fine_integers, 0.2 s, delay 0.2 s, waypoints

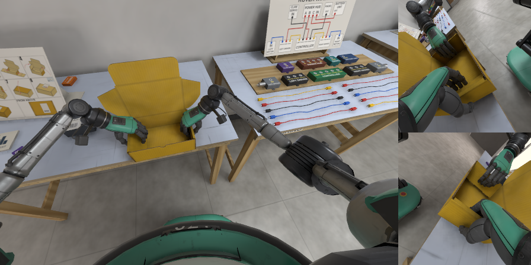R 486 -11 804, 0 1 -100, -17 99 1, 3, tips 16 40 122, 19 58 124, 5 59 124, -12 59 120, -27 59 109. L 447 222 830, 0 1 -100, -17 99 1, 45, tips 15 -17 124, 21 -77 125, 4 -77 125, -13 -77 122, -28 -79 109. Base. Head -5 50. Camera 105 -7 1338, 58 -5 -81, -9 -100 1
48645,-1091,80417,-2682,31256,128,281,1566,4045,12172,1867,5801,12430,451,5851,12413,-1209,5892,12030,-2738,5853,10941,44710,22212,82955,-2712,31293,121,4459,1502,-1706,12411,2096,-7670,12545,377,-7660,12506,-1261,-7656,12195,-2770,-7855,10908,0,0,0,-859,8705

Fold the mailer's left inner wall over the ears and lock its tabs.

48629,-1142,79118,-2654,31396,-95,44,2048,7349,10270,2014,3588,11403,483,4766,11922,-1179,5567,11926,-2674,5672,10898,44925,22277,82225,-2714,31316,139,4103,1502,-2105,12410,2071,-7590,12553,374,-7582,12510,-1261,-7156,12195,-2770,-7405,10908,58,-32,7,-859,8702
